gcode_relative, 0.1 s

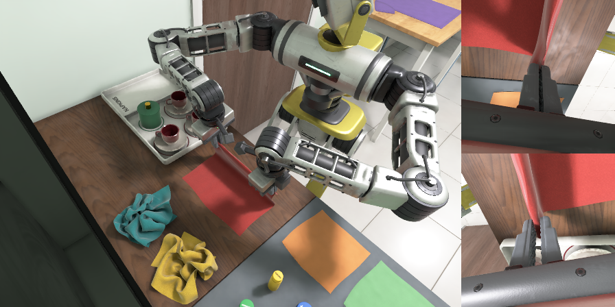R 346 -147 90, -22 -3 -97, 97 -14 -22, 8. L 379 67 91, -21 3 -98, -96 15 22, 2. Base. Camera 813 236 750, -53 -38 -76, -63 78 5

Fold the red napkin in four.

T1 G91 G1 X10.4 Y-1.5 Z-0.9 A0.4 B1.5 C0.0 S7.2
T2 G91 G1 X11.5 Y-1.7 Z-0.8 A0.4 B1.5 C0.0 S1.0
